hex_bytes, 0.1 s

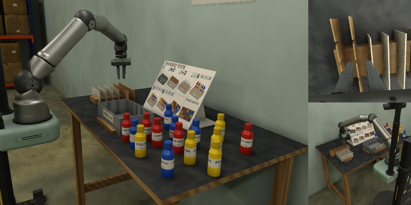R -197 330 1660, -1 100 0, -90 -1 -43, 22. Base. Camera 482, 0 28 96, 100 -1 0

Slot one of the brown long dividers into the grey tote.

73F7DB89C8047F37D4CDD800800800
